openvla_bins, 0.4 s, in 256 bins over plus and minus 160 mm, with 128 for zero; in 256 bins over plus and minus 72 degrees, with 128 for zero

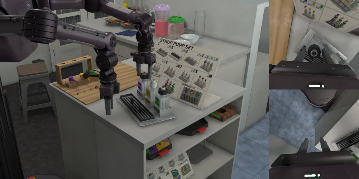R -102 79 1288, 1 90 43, 11 -43 90, 40. L 51 -76 1661, 1 90 43, 84 23 -50, 56. Base. Camera 783, -1 -90 -43

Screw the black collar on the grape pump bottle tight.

128 128 128 128 128 128 94 127 128 128 127 51 91 129 128 128 128
